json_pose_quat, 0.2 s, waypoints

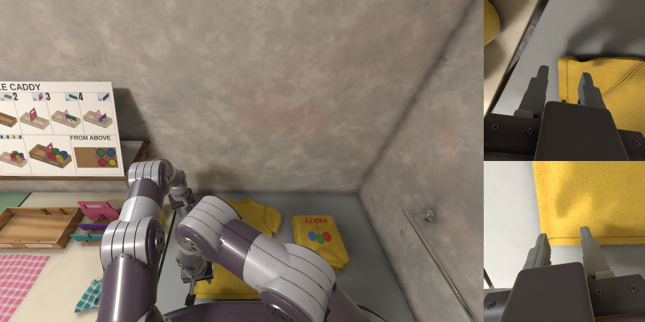R 273 143 846, 3 0 -100, 16 -99 0, 41. L 552 253 842, 1 1 -100, 40 -92 -1, 41. Base. Camera 25 2 1667, 72 0 -70, 0 -100 0
{"right": {"position": [0.273, 0.143, 0.846], "rotation": [0.001, 0.997, 0.078, 0.016], "gripper": 0.041}, "left": {"position": [0.552, 0.253, 0.842], "rotation": [0.003, -0.979, -0.202, -0.004], "gripper": 0.041}, "base": [0.000, 0.000, 0.000]}

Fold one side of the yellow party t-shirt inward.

{"right": {"position": [0.261, 0.169, 0.834], "rotation": [0.000, 0.999, 0.045, 0.017]}, "left": {"position": [0.550, 0.255, 0.834], "rotation": [0.003, -0.966, -0.259, -0.005]}}
